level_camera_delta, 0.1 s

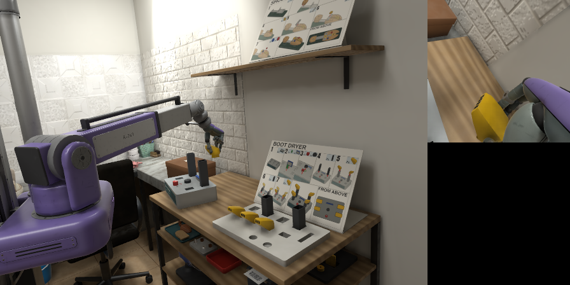R -21 292 1347, 4 98 -21, 67 13 73, 35, tips 14 20 122, 23 70 123, 6 70 123, -8 28 64, -17 31 56. Camera 529, -2 19 98, 100 9 0

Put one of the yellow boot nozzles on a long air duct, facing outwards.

R463490543504514499485t502515497i499493498m500492498r500501499l501500501
